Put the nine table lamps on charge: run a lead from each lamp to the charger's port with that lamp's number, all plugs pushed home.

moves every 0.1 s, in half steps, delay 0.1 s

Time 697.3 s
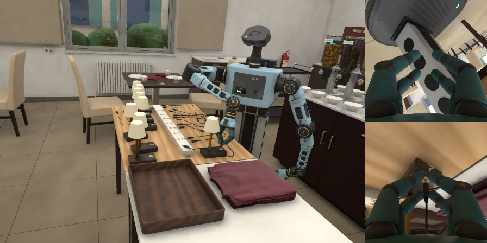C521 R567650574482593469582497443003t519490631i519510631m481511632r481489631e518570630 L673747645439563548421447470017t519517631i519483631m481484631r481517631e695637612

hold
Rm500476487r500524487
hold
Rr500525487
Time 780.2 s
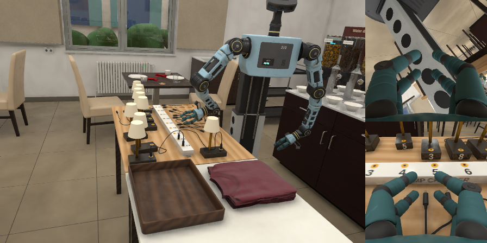C521 R513650654410533472470500595026t518479631i519521631m481521631r481479631e531580623 L686699675423563499457447427017t519517631i519483631m481484631r481517631e723589663

hold
R498518498
R498534498
R498544498
R500542498
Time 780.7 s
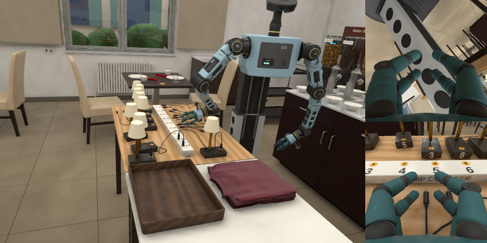C521 R513652654410533472470500595026t518479631i519521631m481521631r481479631e532581624 L686699675423563499457447427017t519517631i519483631m481484631r481517631e723589663

R500534500
R502526500500500498500
R500516500
hold
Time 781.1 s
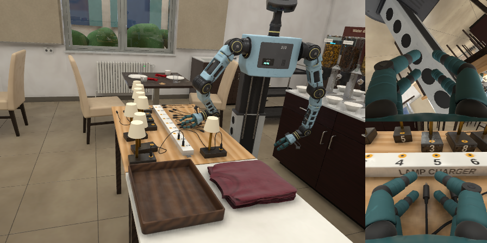C521 R513659654410533472470500595026t518479631i519521631m481521631r481479631e536584626 L686699675423563499457447427017t519517631i519483631m481484631r481517631e723589663

hold
Rt500505500i500495500m500495500r500505500
hold
Rt500505500i500495500m500495500r500506500
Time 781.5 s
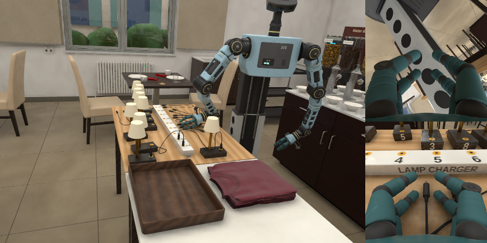C521 R513659654410533472470500595022t518481631i519519631m481519631r481480631e536584626 L686699675423563499457447427017t519517631i519483631m481484631r481517631e723589663

Rt500505500i500495500m500495500r500506500
Rt500505500i500495500m500495500r500506500
Rt500505500i500495500m500495500r500506500
Rt500505500i500495500m500495500r500507499
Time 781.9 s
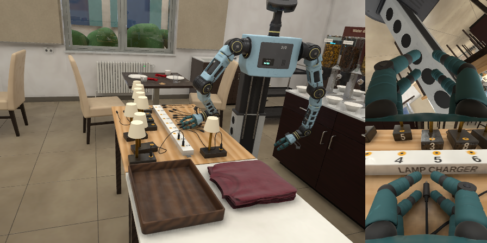C521 R513659654410533472470500595009t518487631i519513631m481514631r481486632e536584626 L686699675423563499457447427017t519517631i519483631m481484631r481517631e723589663

Rt500505500i500495500m500499500r500502499
Rt500505500i500495500
Rt500505500i500495500m500500499
R500500500t500500499i500499500m500497499r500504499
